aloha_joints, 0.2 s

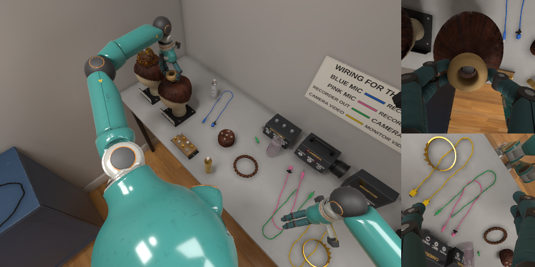R joints 77 75 -60 127 94 -91 -70, 361 -225 215, 0 0 -100, -77 64 0, 126, tips 0 -75 146, 12 74 147, -12 74 147. L joints 94 94 -87 70 -73 90 -86, 442 581 287, 0 0 -100, 17 -99 1, 51, tips 0 35 145, 12 -33 146, -12 -33 146. Torso joints 479. Base. Camera 38 -101 948, 35 43 -84, 74 -68 -4
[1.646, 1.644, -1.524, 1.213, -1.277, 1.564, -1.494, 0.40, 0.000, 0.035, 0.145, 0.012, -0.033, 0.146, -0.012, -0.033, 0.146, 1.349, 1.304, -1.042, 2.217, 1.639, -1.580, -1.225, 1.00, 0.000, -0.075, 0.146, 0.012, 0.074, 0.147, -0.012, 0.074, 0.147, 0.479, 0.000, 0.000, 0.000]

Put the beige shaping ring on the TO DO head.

[1.616, 1.647, -1.527, 1.226, -1.265, 1.525, -1.494, 0.29, 0.000, 0.026, 0.144, 0.012, -0.026, 0.145, -0.012, -0.026, 0.145, 1.349, 1.304, -1.042, 2.217, 1.639, -1.580, -1.225, 1.00, 0.000, -0.075, 0.146, 0.012, 0.074, 0.147, -0.012, 0.074, 0.147, 0.479, 0.000, 0.000, 0.000]
